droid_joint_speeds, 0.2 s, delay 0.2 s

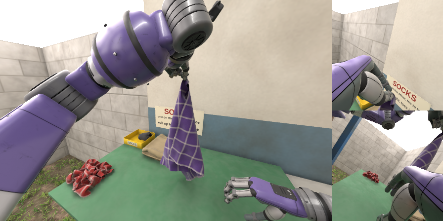R joints 74 45 -43 99 120 -60 -59, 482 -50 982, 2 57 -82, 3 82 57, 51, tips 14 14 124, 21 80 125, 3 80 126, -13 80 122. L joints 145 35 -74 103 43 -110 123, 586 160 1352, 79 -14 -60, -37 -89 -27, 0, tips 13 -41 124, 16 -54 125, 6 -45 62, -10 -43 56. Torso joints 407. Base. Head 25 15. Camera 179 40 1336, 87 41 -26, 42 -91 0

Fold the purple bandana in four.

[0.00, 0.00, 0.00, -0.01, 0.00, 0.00, -0.01, 0.46, 0.000, 0.000, 0.000, 0.000, 0.000, 0.000, 0.000, 0.000, 0.000, 0.000, 0.000, 0.000, 0.10, -0.16, -0.22, -0.17, -0.12, -0.09, -0.40, 1.00, 0.000, 0.000, 0.000, 0.000, 0.000, 0.000, 0.000, 0.000, 0.000, 0.000, 0.000, 0.000, 0.000, 0.000, 0.000, 0.00, 0.00, 0.00]
